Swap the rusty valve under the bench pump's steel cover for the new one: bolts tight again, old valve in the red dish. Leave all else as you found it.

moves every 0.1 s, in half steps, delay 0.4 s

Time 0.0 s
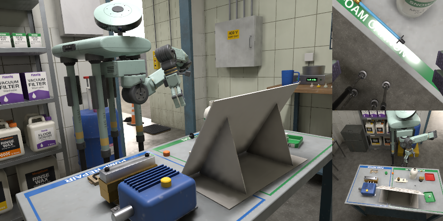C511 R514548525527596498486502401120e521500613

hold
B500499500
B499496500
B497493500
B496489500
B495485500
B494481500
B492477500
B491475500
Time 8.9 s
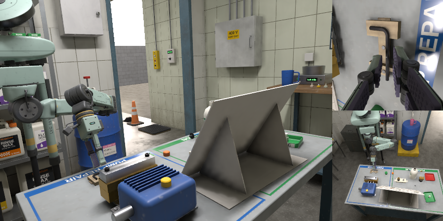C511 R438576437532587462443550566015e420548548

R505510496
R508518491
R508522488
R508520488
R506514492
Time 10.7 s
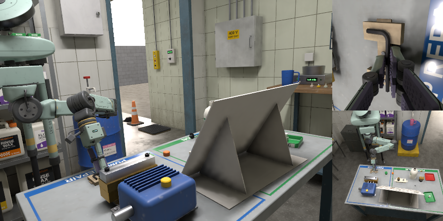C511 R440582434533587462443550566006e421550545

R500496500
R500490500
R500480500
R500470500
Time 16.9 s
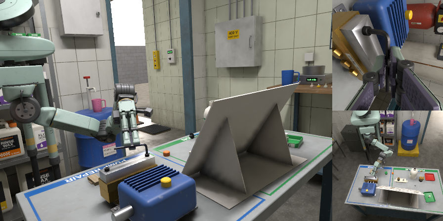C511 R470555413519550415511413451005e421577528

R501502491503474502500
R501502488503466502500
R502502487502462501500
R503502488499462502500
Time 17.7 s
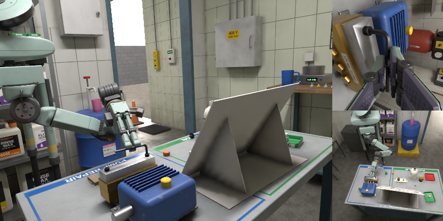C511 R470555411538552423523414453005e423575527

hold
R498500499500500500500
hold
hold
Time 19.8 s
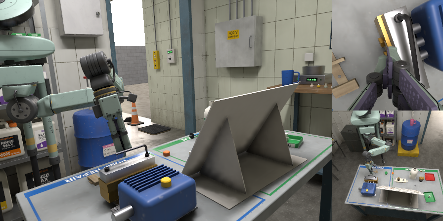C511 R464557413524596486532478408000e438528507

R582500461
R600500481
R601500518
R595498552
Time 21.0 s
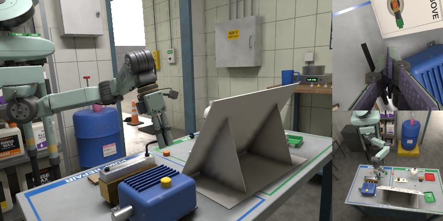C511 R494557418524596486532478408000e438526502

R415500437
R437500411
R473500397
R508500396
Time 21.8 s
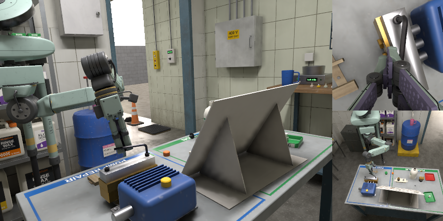C511 R465557410524596486532478408000e437527507

R602498535
R583500566
R556500596e503514567
R520500606
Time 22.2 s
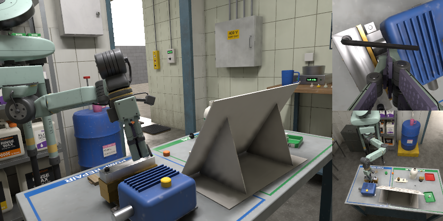C511 R480557398523596487533479408000e438524489

R479500602
R446500589
R416500564
R401500532
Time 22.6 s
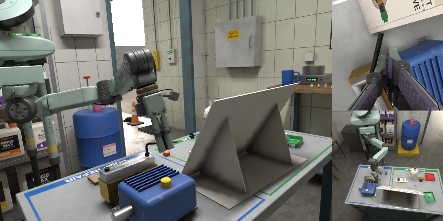C511 R494557410523596486532479408000e438524494

R396502492
R403502458
R424502431
R450500417
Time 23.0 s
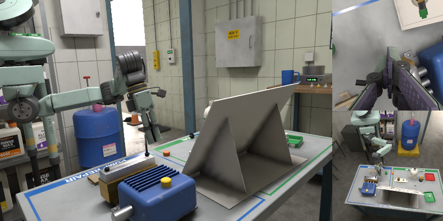C511 R483556428525596485532477408000e436528515

R477500419
R498498428
R512500447
R513500463e504502462
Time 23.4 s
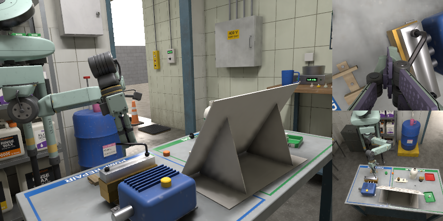C511 R465557420525596486532478408000e436527515

R509500480e503508478
Re501504496
hold
hold
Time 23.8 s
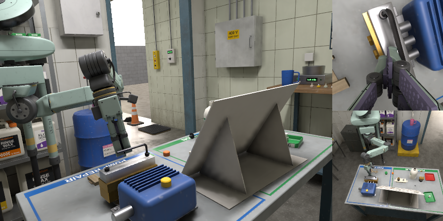C511 R465557407524596486532479408000e438525501

hold
R506500492
R515500481
R529500471
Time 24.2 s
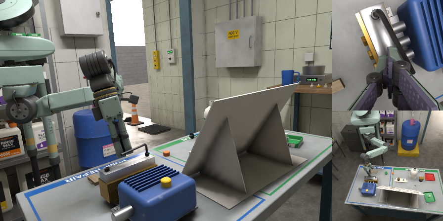C511 R466557405524596486532478408000e438525499

R544500467
R565498472
R581498485
R595498514
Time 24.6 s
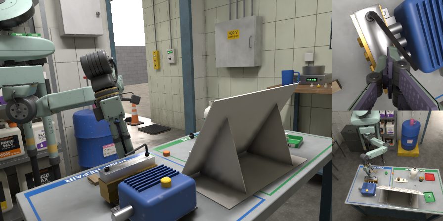C511 R468557403524596486532478408000e438525497

R598500545
R579500580
R548500600
R503498609
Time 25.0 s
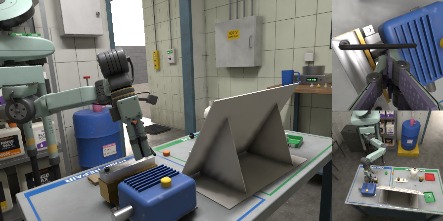C511 R481556398523596486532479408000e438524489

R467500606e490520611
R429500580
R405502551
R392500509
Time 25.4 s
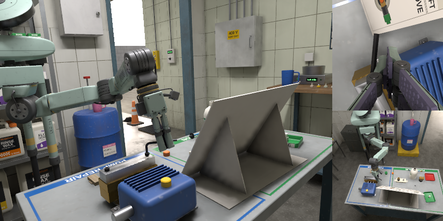C511 R495557411524596486532478408000e438524496

R391500472
R411500432
R437500404
R480500390
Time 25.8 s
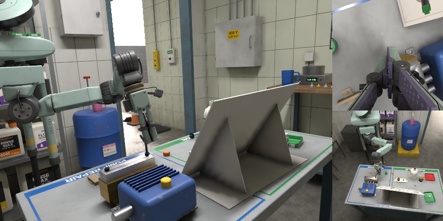C511 R480556429525596485532477408000e435527517

R518500389
R559500410
R587498436
R606498475
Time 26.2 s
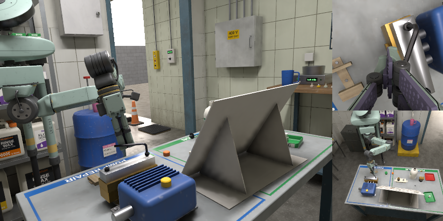C511 R465556415524596486532478408000e436525511

R609498514
R595498555e502510518
R572498586
R536500607
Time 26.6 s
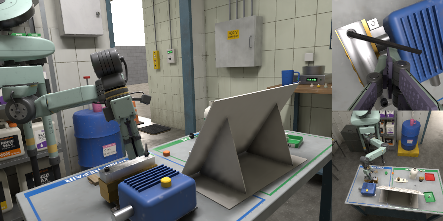C511 R475556399523596486533479408000e438523491

R497502611
R454500599
R423500578
R398502540
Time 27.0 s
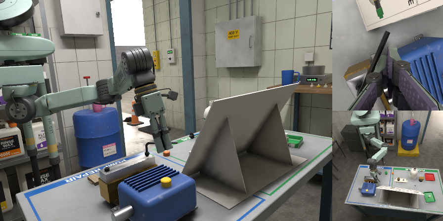C511 R495556410523596486532479408000e438523492

R390502502
R396502458
R417500427
R452500400
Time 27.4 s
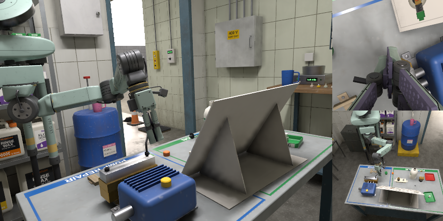C511 R487556427525596485532477408000e436526514

R490500390
R534500397e511492394
R566498414e506496402
R595498449
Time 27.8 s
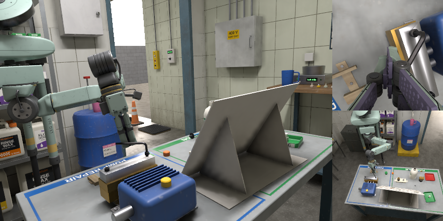C511 R465556419525596485532478408000e436525515

R611498483
R611500529
R594500564
R561498595
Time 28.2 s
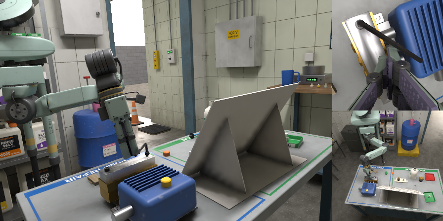C511 R473556399523596486532479408000e438523494

R525498609
R482500609
R445500595
R413500564e483518592
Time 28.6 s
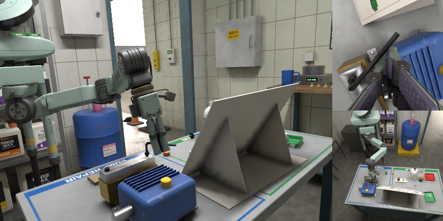C511 R493556406523596486532479408000e438522490

R395500533
R396502492
R410502465
R433502445
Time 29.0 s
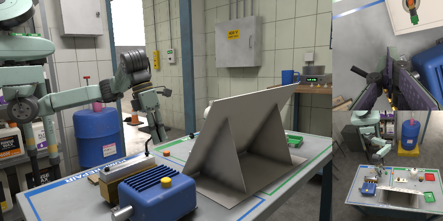C511 R488556427525596485532478408000e436524511

R458500440
R479500442
R495500451
R505500460
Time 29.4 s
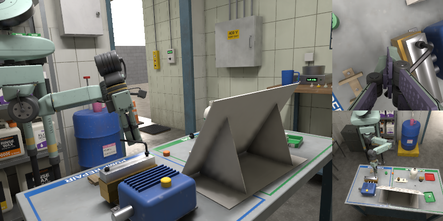C511 R468556425525596485532478408000e435526518

R509500465
R512500472
R512500475
R512500482
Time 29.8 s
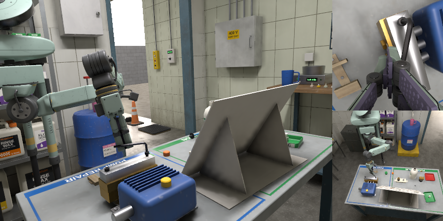C511 R465556414524596486532478408000e437524509

R511500483
hold
hold
hold
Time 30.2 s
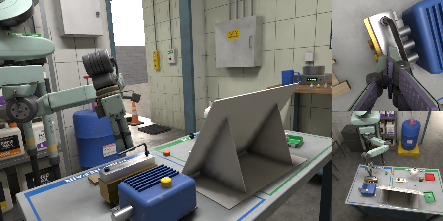C511 R467556409524596486532478408000e438523503

R498494503
R496490507497498498500
R493486510492490490500
R492486512484482482500
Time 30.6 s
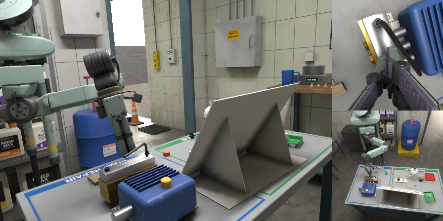C511 R468556406524596486532478408000e438523500

R496488507471474471500
R502492501461466464522e493522553
R505496496455464462500e493534549
R506498495451464462500
